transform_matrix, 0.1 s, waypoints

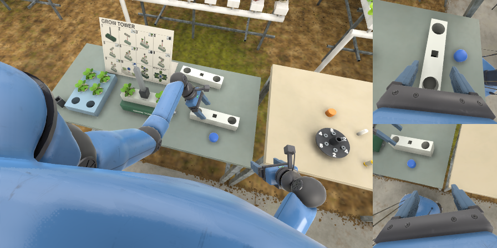R 350 -196 204, 47 26 -85, 48 -88 0, 80. L 563 102 88, 3 -61 -80, -100 -5 0, 79. Base. Camera 88 22 891, 41 16 -90, 36 -93 0
right matrix: 0.744 0.477 0.468 0.350 0.404 -0.879 0.255 -0.196 0.533 -0.001 -0.846 0.204; gripper: 0.080
left matrix: 0.043 -0.999 0.030 0.563 -0.794 -0.052 -0.606 0.102 0.607 0.003 -0.795 0.088; gripper: 0.079
base: 0.000 0.000 0.000

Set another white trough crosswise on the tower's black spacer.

right matrix: 0.744 0.480 0.465 0.350 0.409 -0.877 0.252 -0.196 0.529 0.003 -0.849 0.205
left matrix: 0.045 -0.999 0.031 0.566 -0.794 -0.054 -0.605 0.099 0.606 0.003 -0.795 0.082
base: 0.001 0.001 0.000
